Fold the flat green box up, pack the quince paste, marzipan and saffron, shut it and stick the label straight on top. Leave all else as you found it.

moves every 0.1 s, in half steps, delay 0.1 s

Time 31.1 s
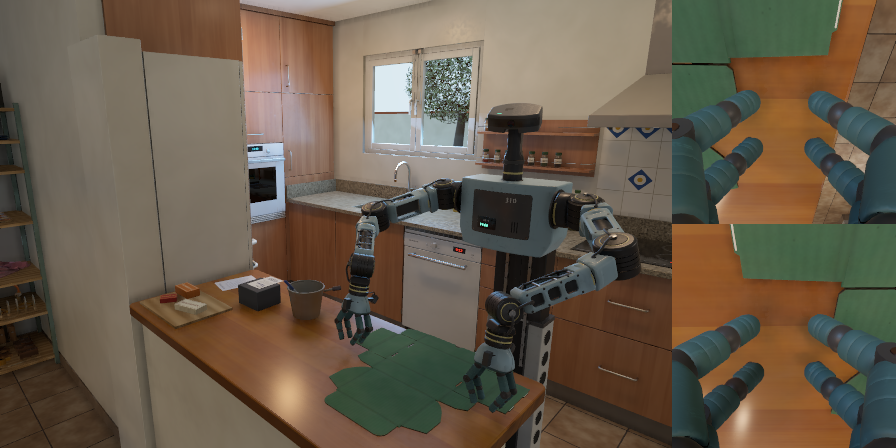C513 R510658562485598486570500428030t519477631i519523631m481522631r481478631e535583643 L587658484485598486570500428030t519523631i519477631m481477631r481523631e666577508

hold
R502500501
hold
R502500501 L502500501
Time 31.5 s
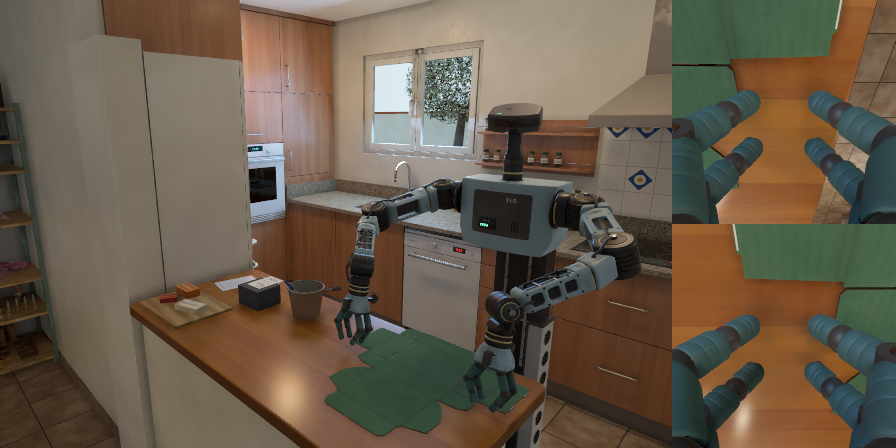C513 R510658563485598486570500428030t519477631i519523631m481522631r481478631e535583643 L587658484485598485570500428030t519523631i519477631m481477631r481523631e666577508

R502500501
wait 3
R505524503 L504524502
R511544505 L507544503
R516544512 L515544509
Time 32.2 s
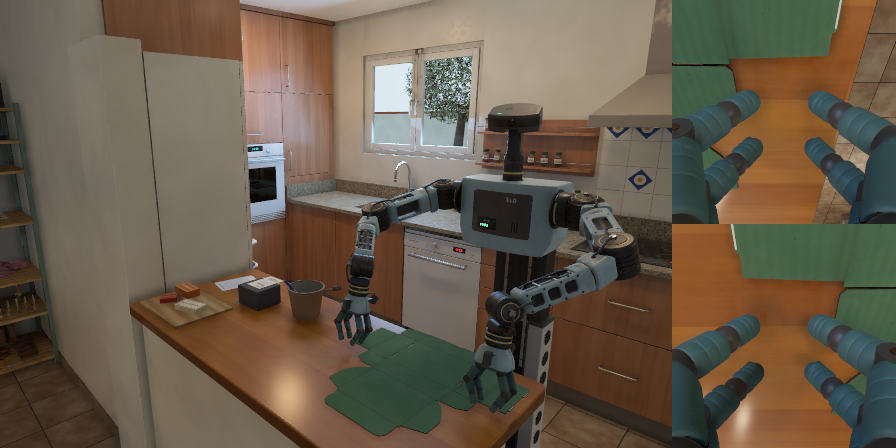C513 R510659562485598486570500428030t519477631i519523631m481522631r481478631e535583642 L587658484485598485570500428030t519523631i519477631m481477631r481523631e666578508

R523526517 L521526516
R525510523 L527510523
R529506529 L529504527
R536506537 L538504537
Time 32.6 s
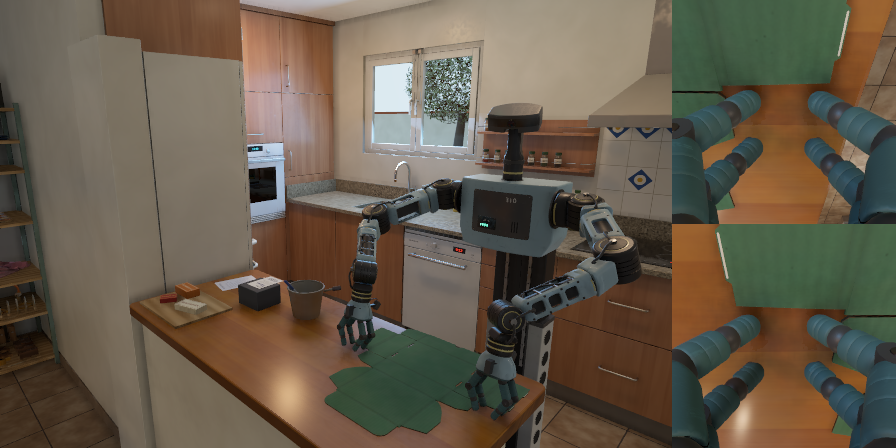C513 R513664565485598486570500428029t519478631i519522630m481522631r481478631e535585645 L590664486485598485570500428029t518523631i519477631m481477631r481523631e668580508

R545506545i500501501e491492542 L547504546
R552506555t500499501 L556504555
R556506559 L559504558
R549506551i500502501 L551504552
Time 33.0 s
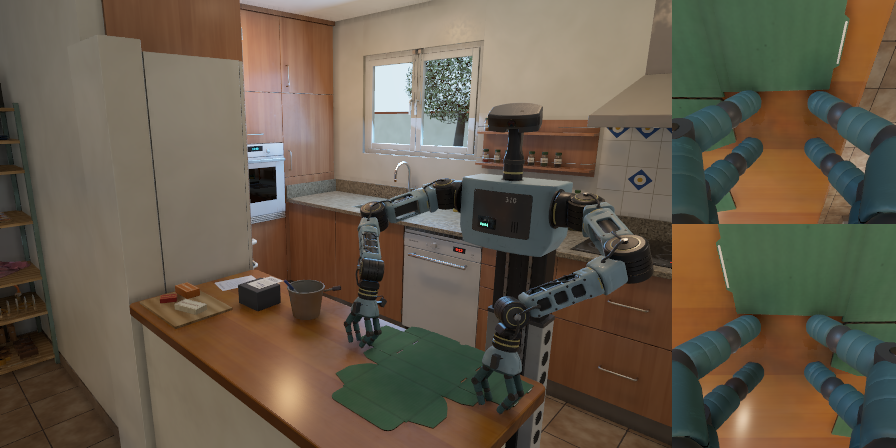C513 R520663571484598485570500428028t519478631i519522631m481522631r481478631e534584652 L596664493485598485570500428029t518523631i519478631m481477631r481523631e676579506

R538506542501498498500 L540504541
R525506527t500498501i500502501 L526504525
Li500498501
hold
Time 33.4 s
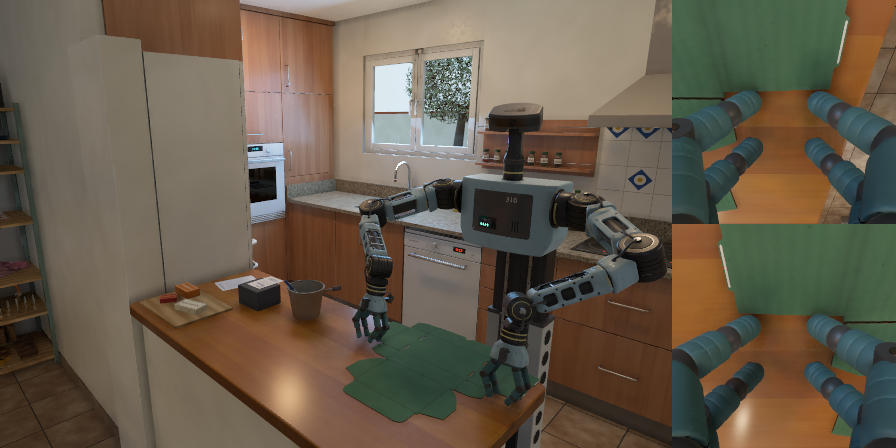C513 R525663576485598485570500429029t518477631i519523631m481522631r481478631e534583657 L602664498485598485570500428029t518523631i519478631m481477631r481523631e680578506

L505504504
Lt501501501
Rt501498500
R502504505i500502501 L503500504500498500500
R503484504 L503482504502498501500i500497500
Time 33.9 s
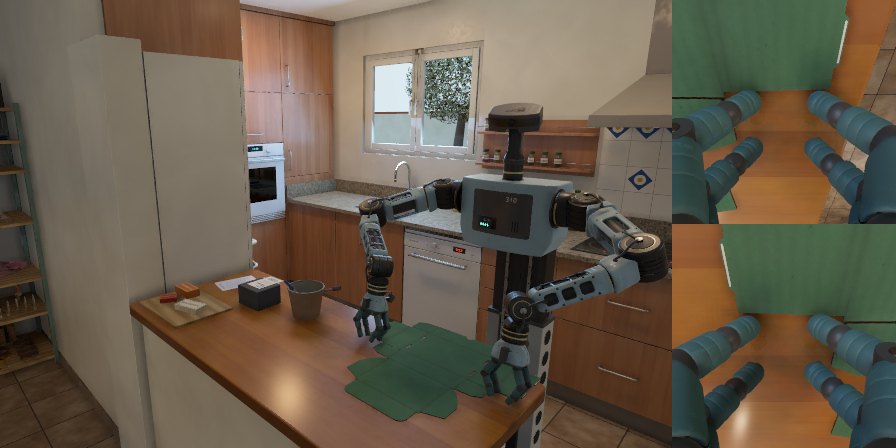C513 R525663577485598486570500429030t518477631i519523631m481522631r481478631e534583657 L602664499485598485570500428029t519523631i519477631m481477631r481523631e681578506

R505462504t501499500 L502462501504494500500e506480496
R514450502499500502500 L499454497512490503500t500501500i500499500
R529450500t500501500i500499499 L497460496518482504500t499500500i500501500
R555466501496500503500 L496470494526474506500
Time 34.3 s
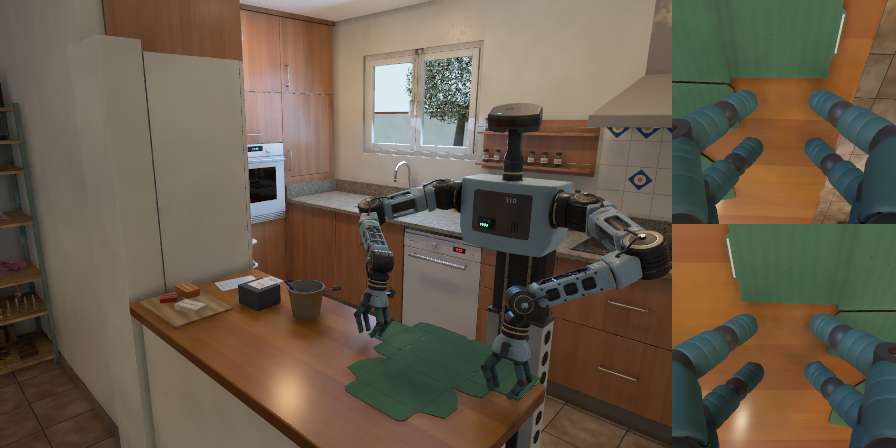C513 R526659577485598485570500429033t519476631i519525632m481522631r481478631e533582658 L602659499485598488572503431032t519524632i519475631m481477631r481523631e682576506

R582478499496500503500 L495476491532470508500
R612488497496500505500 L493476490536466508500
R634492496495500506500e504512473 L493476490535466510500
R648494496495500506500e505516460 L493474490536464508500
